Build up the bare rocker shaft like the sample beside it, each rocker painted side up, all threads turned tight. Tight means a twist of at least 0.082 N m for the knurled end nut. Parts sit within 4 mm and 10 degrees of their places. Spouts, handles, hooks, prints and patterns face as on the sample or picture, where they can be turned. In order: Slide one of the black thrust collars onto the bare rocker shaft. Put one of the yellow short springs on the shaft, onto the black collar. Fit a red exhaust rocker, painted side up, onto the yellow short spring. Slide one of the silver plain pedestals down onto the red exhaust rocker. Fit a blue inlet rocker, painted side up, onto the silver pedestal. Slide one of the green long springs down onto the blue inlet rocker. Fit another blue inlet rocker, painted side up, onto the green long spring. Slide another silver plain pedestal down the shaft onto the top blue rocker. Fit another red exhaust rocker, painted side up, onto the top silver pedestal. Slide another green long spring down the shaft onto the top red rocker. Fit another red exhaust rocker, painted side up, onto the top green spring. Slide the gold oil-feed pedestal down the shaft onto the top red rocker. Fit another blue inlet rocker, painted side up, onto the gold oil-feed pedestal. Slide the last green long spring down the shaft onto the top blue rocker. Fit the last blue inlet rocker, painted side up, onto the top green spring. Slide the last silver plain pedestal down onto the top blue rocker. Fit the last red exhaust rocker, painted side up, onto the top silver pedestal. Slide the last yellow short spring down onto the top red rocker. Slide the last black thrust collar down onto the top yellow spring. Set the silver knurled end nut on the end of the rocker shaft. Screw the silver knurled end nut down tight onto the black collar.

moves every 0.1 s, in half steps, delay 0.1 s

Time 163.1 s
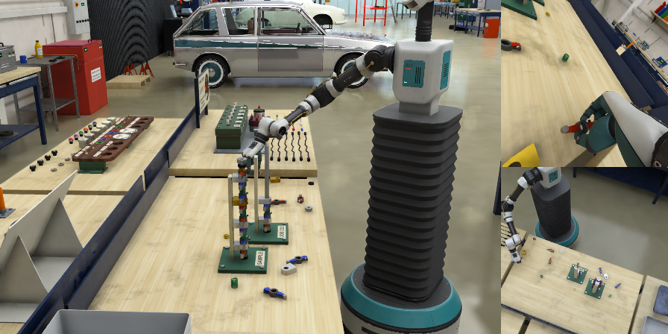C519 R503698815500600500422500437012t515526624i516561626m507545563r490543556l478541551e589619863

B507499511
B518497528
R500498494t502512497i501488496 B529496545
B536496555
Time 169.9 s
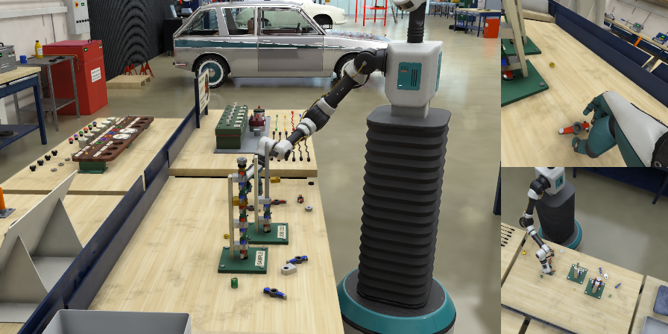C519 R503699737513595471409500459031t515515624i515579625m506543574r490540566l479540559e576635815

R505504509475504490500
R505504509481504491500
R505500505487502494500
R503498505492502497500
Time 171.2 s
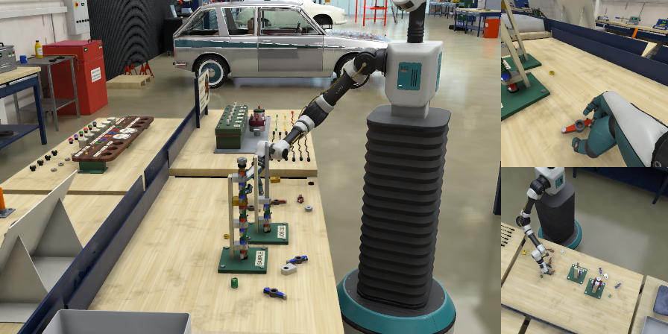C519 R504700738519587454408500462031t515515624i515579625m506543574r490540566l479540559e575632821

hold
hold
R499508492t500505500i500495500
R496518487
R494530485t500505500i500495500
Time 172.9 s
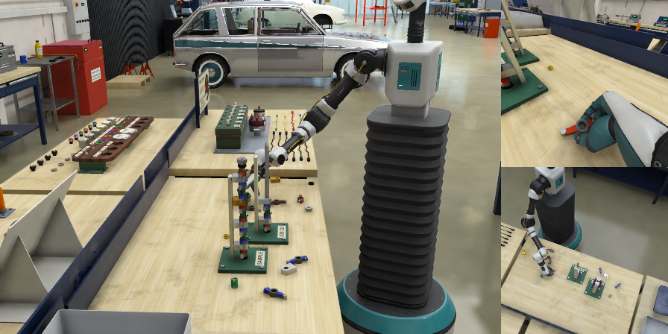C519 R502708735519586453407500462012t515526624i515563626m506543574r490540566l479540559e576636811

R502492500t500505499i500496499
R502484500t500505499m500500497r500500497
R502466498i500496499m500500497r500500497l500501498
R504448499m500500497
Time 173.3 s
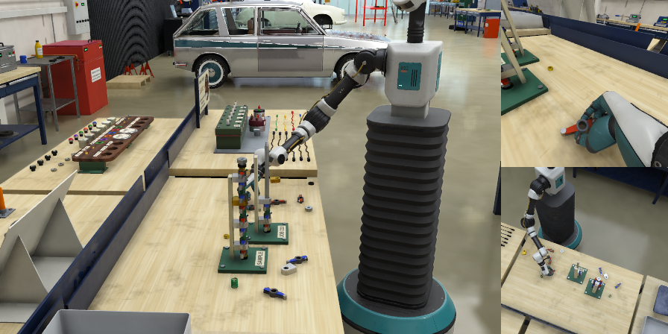C519 R502707735519586454407500462011t515527624i515563625m506544571r490540563l479540556e576636812

R507428493500504500500
R510416485500508500500t501506499i501494499m500500497r500501498l501500499
R518406472500516500500t501507498i501493498l501500498
R526402461500524500500t501508498i501492498m500500497r500501498l500501498
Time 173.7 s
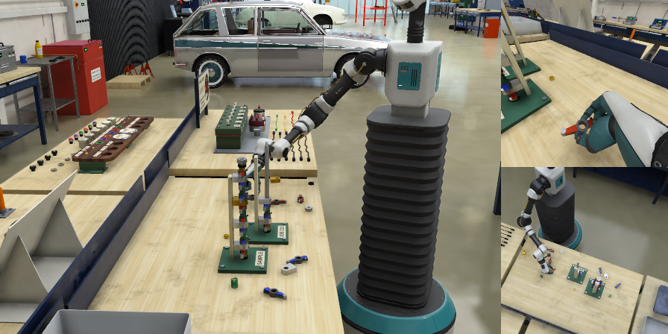C519 R503694734517587453406500466011t515527624i515563625m506544567r490540560l479541555e574633819

R531400452500530500500t501509498i501491497m500500497r500501498l500501498
R533400444500532500500t501510498i501490497r500501498l500501498
R535400439500536500500t502511498i502490497m500501498r500501498
R536402437500538500500r500501498
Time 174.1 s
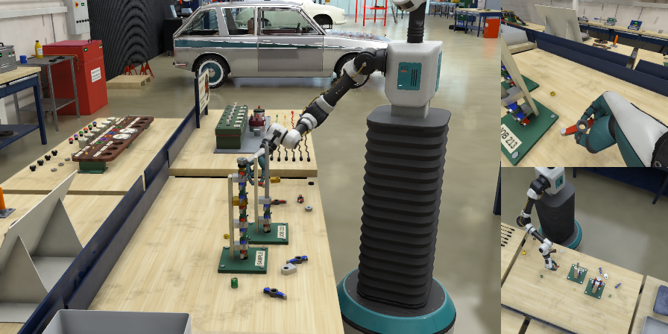C519 R508675724507587451401500485011t515527624i515562625m506544564r490541558l478542552e575633820

R538402435498538500500m500501499l500500499
R538404435500538500500
R538404433500538498500
R536408433500538498500
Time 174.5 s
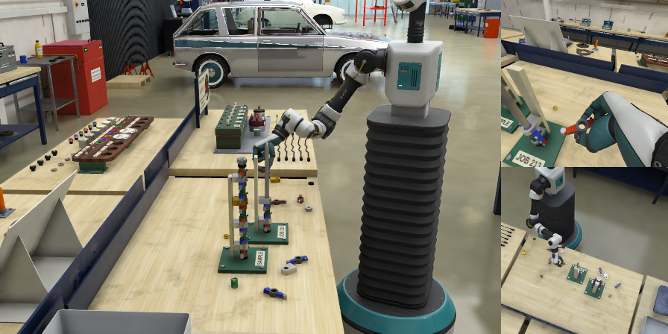C519 R514657712494586450401500511011t516527624i516562625m506545563r490542556l478542551e581641803

R537408431500538500500
R537408431502540500500
R535410430502538500500
R532414432500538500500
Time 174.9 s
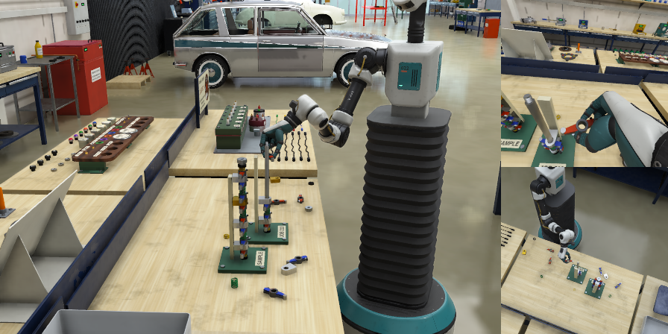C519 R520640699482587453407500537011t516527624i516562625m506545563r490542556l478542551e591642772

R528422437500534500500
R523428443500530500500
R515440452500526500500
R508450457500522502500
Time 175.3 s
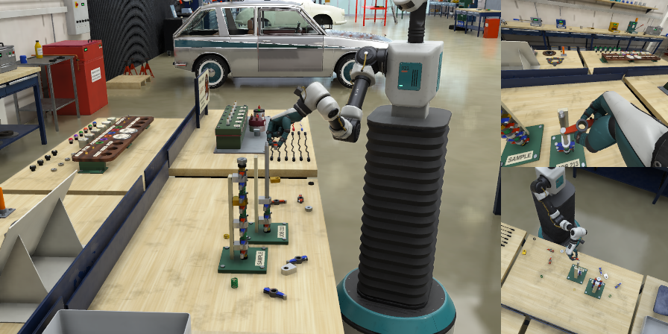C519 R524626687472587459417500556011t516527624i516562625m506545563r490542556l478542551e598631748

R506460462500520502500
R503468468500516500500
R502476476500512500500
R502482486
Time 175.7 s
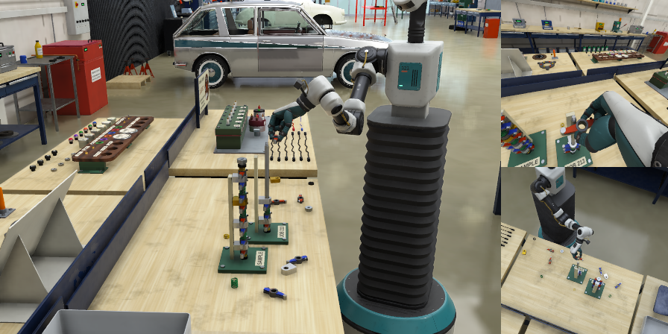C519 R525619680467587463425500566011t516527624i516562625m506545563r490542556l478542551e599621738

R503490494500502500500
R502492498
hold
hold
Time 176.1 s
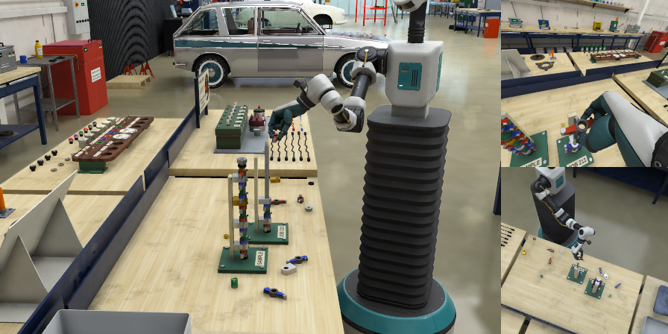C519 R524618679466587464426500568011t516527624i516562625m506545563r490542556l478542551e599618735

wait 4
R503494505
hold
hold
hold
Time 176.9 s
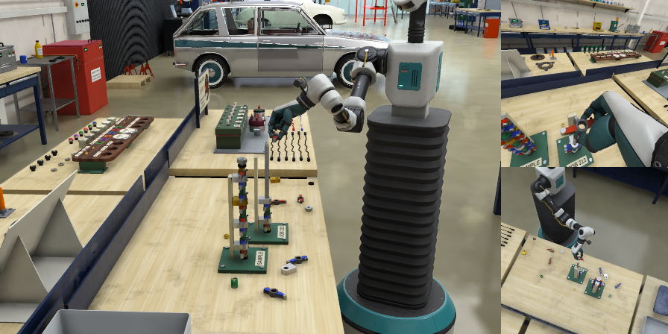C519 R524618679466587463426500568011t516527624i516562625m506545563r490542556l478542551e599618735

R491496503
R479498503
R469498503
R469500503498498500500
R475500502
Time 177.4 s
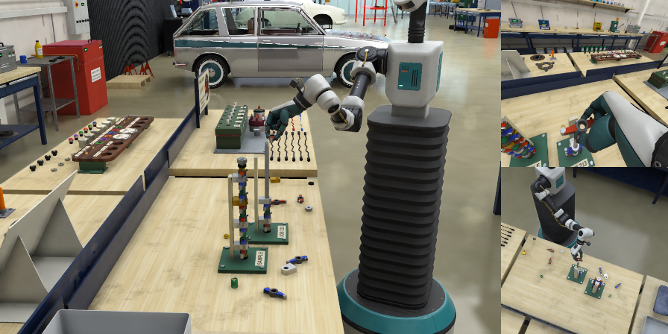C519 R521618679467587464426500568011t516527624i516562625m506545563r490542556l478542551e596617736

R486504502500498502500
R498508502
R502514502
R504518501
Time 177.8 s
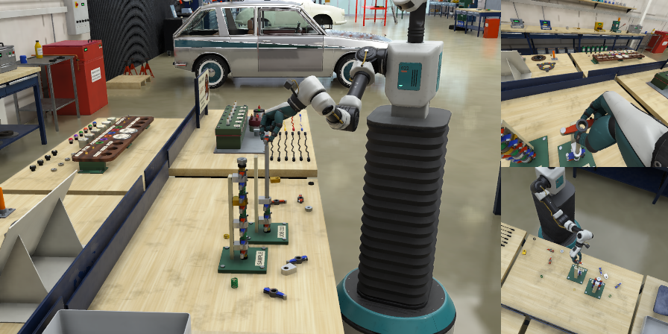C519 R517620679466587463426500567011t516527624i516562625m506545563r490542556l478542551e594617737

R504520501
R504524503
R504530503
R502546502
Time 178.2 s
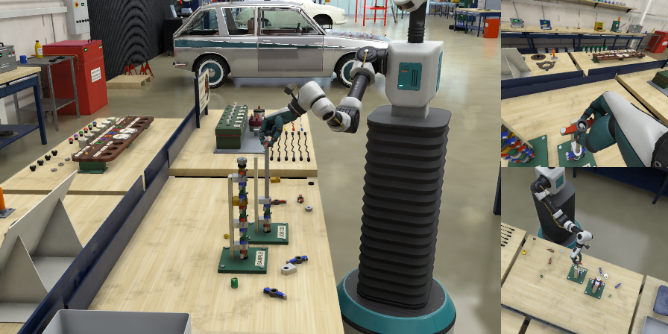C519 R517624679466586463426500567011t516527624i516562625m506545563r490542556l478542551e595619738

R502560502
R504582503
R504594503
R504606503
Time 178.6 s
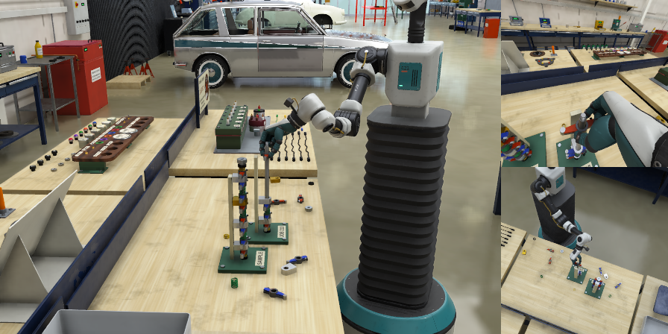C519 R517636679466586463426500567011t516527624i516562625m506545563r490542556l478542551e596623741

R504606503
R504598503
R504590503
R504572503
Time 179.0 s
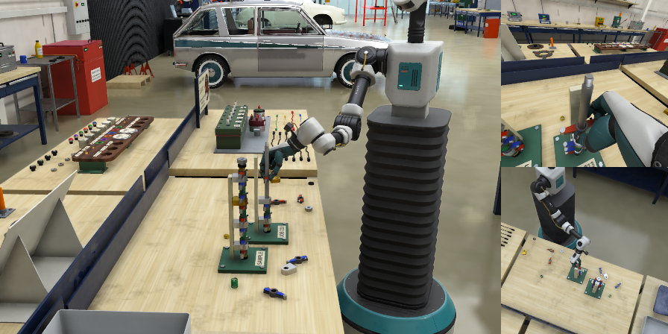C519 R517657679466587463426500567011t517527624i516562625m506545563r490542556l478542551e598628745

R504556503
R504538503
R502524502
hold
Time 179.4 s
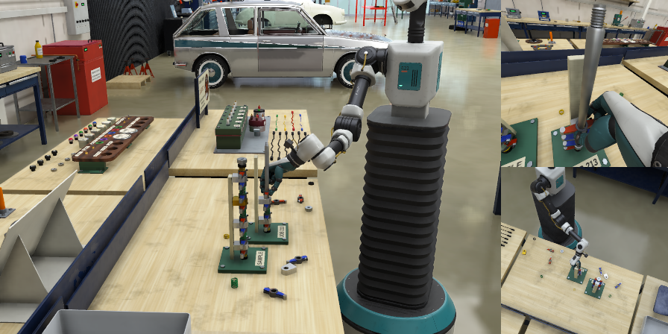C519 R517670679466586463426500567011t517527624i516562625m506545563r490542556l478542551e599630746

R502498502
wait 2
Rt499506499i500495499
R504496501t500501500i500500501
Rt500498500i500502500
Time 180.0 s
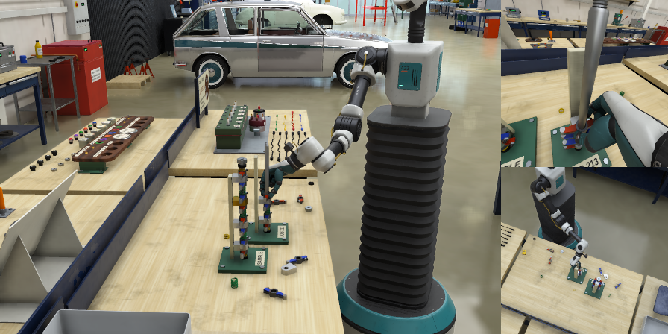C519 R517671679466586463426500567012t517527625i516562625m506545563r490542556l478542551e599630746

R504496501t500496500i500504500
Rt500490499i500512499m500500502r500499502l500499501
Rt499490500i500513500m500497504r500497503l501497503
Rt499495500i500509500m500498508r500499506l500499504
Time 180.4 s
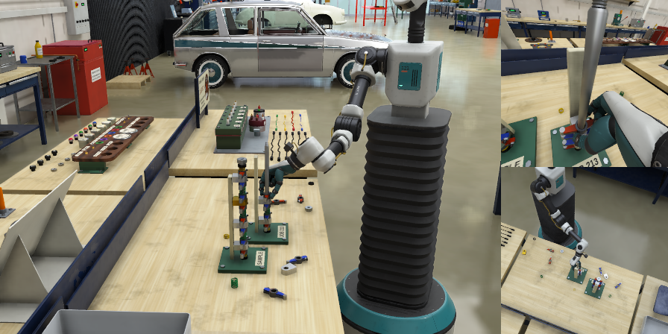C519 R517671679466586463426500567022t517520624i516570625m506545564r490541557l478541551e599629746

Rm500499507r500499504l500499503
Rt499501500i499500500m500501506r500500503l500501504
Rm500501504r500500502l501499504
R502490502r500500502l501499504
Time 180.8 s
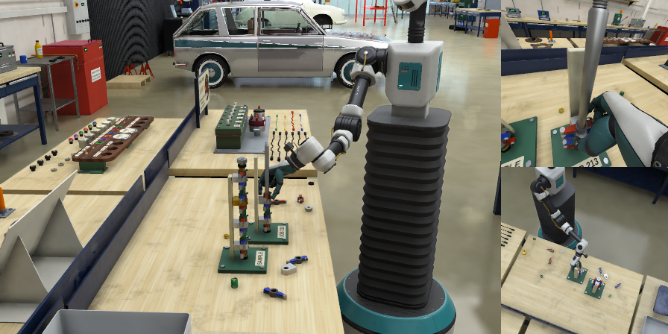C519 R517671679466586463426500567028t515517625i515576625m506543572r490540562l478540556e599629746

R504482503r500500502
R509470507r500500502
R522462515r500500502
R532464529
